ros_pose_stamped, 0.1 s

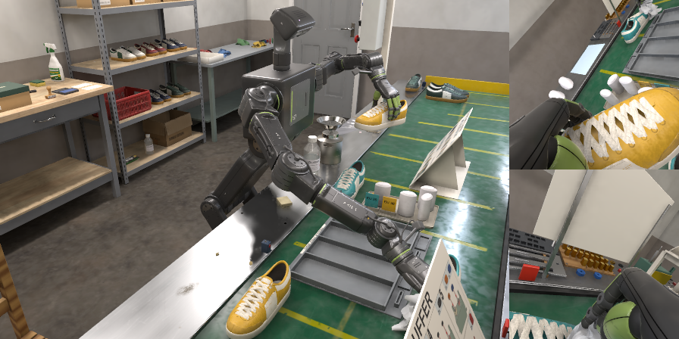R 712 -456 85, 44 -4 -90, 76 -52 39, 0, tips 5 50 121, 20 38 121, 2 61 130, -13 48 122, -28 49 109. L 333 299 309, 1 0 -100, -87 50 0, 74, tips 15 0 124, 21 -89 125, 4 -88 126, -12 -89 122, -27 -89 109. Base. Camera 731 -1353 837, -47 77 -43, 86 52 -1
right_pose: {position: {x: 0.7117, y: -0.4562, z: 0.0852}, orientation: {x: 0.852, y: 0.473, z: 0.187, w: 0.128}}
right_gripper: {position: 0.0000}
right_thumb: {thumb_x: 0.0050, thumb_y: 0.0497, thumb_z: 0.1208}
right_index: {index_x: 0.0199, index_y: 0.0383, index_z: 0.1208}
right_middle: {middle_x: 0.0020, middle_y: 0.0606, middle_z: 0.1303}
right_ring: {ring_x: -0.0126, ring_y: 0.0476, ring_z: 0.1221}
right_little: {little_x: -0.0275, little_y: 0.0491, little_z: 0.1095}
left_pose: {position: {x: 0.3325, y: 0.2990, z: 0.3093}, orientation: {x: -0.500, y: 0.866, z: 0.000, w: 0.004}}
left_gripper: {position: 0.0739}
left_thumb: {thumb_x: 0.0150, thumb_y: -0.0001, thumb_z: 0.1244}
left_index: {index_x: 0.0207, index_y: -0.0894, index_z: 0.1253}
left_middle: {middle_x: 0.0040, middle_y: -0.0885, middle_z: 0.1255}
left_ring: {ring_x: -0.0124, ring_y: -0.0890, ring_z: 0.1220}
left_little: {little_x: -0.0272, little_y: -0.0892, little_z: 0.1092}
base: {forward: 0.0000, left: 0.0000, turn_left: 0.000}

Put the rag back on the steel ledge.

right_pose: {position: {x: 0.7100, y: -0.4562, z: 0.1368}, orientation: {x: 0.851, y: 0.473, z: 0.186, w: 0.128}}
right_thumb: {thumb_x: 0.0190, thumb_y: 0.0807, thumb_z: 0.1028}
right_index: {index_x: 0.0179, index_y: 0.0273, index_z: 0.1138}
right_middle: {middle_x: 0.0050, middle_y: 0.0366, middle_z: 0.1183}
right_ring: {ring_x: -0.0124, ring_y: 0.0475, ring_z: 0.1217}
right_little: {little_x: -0.0275, little_y: 0.0490, little_z: 0.1095}
left_pose: {position: {x: 0.3317, y: 0.2986, z: 0.3106}, orientation: {x: -0.500, y: 0.866, z: 0.000, w: 0.004}}
left_gripper: {position: 0.0589}
left_thumb: {thumb_x: 0.0167, thumb_y: -0.0471, thumb_z: 0.1174}
left_index: {index_x: 0.0202, index_y: -0.0643, index_z: 0.1230}
left_middle: {middle_x: 0.0049, middle_y: -0.0757, middle_z: 0.1240}
left_ring: {ring_x: -0.0121, ring_y: -0.0831, ring_z: 0.1219}
left_little: {little_x: -0.0277, little_y: -0.0881, little_z: 0.1092}
